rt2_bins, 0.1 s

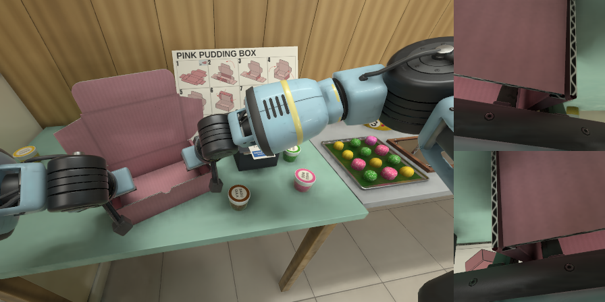R 629 -58 28, 58 14 -80, -24 97 0, 24. L 578 162 29, 59 14 -79, -24 97 0, 24. Base. Head -16 40. Camera 224 -24 406, 73 -21 -64, -28 -96 0

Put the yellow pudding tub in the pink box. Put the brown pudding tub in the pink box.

0 128 128 128 128 128 128 148 128 128 128 128 128 128 148 128 128 128 128 128
